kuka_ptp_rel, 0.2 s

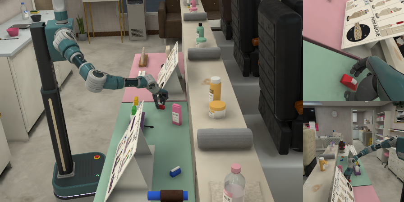R joints 46 55 -63 81 88 -42 -44, 578 -260 826, 10 -7 -99, 60 80 0, 43, tips 15 18 124, 23 76 125, 6 76 125, -10 40 66, -21 39 60. Torso joints 749. Base. Camera 275 -2109 1812, 12 88 -45, 99 -16 -5

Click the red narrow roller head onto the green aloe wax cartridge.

PTP_REL {A1 -0.42, A2 -0.29, A3 0.03, A4 -0.52, A5 0.12, A6 0.39, A7 -0.54}
GRIP(43.6)
